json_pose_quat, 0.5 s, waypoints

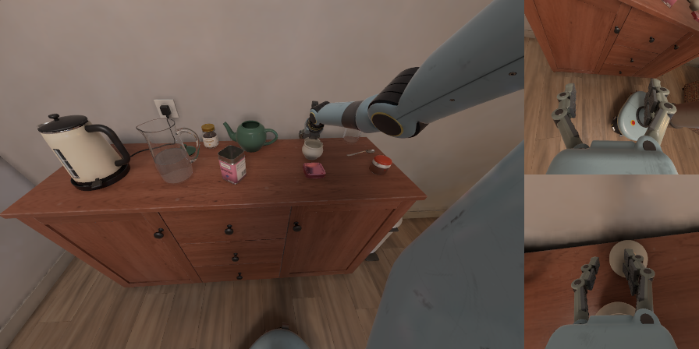R 469 -769 840, 42 -51 -75, -77 -64 0, 42. L 461 335 848, 33 -76 -56, -75 -57 33, 104. Camera 127 -63 1252, 50 -56 -66, -75 -67 0
{"right": {"position": [0.469, -0.769, 0.840], "rotation": [0.151, 0.848, -0.396, 0.319], "gripper": 0.042}, "left": {"position": [0.461, 0.335, 0.848], "rotation": [0.333, 0.821, -0.326, 0.330], "gripper": 0.104}}

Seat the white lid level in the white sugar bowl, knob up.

{"right": {"position": [0.463, -0.772, 0.886], "rotation": [0.149, 0.844, -0.413, 0.307], "gripper": 0.044}, "left": {"rotation": [0.333, 0.821, -0.327, 0.330]}}
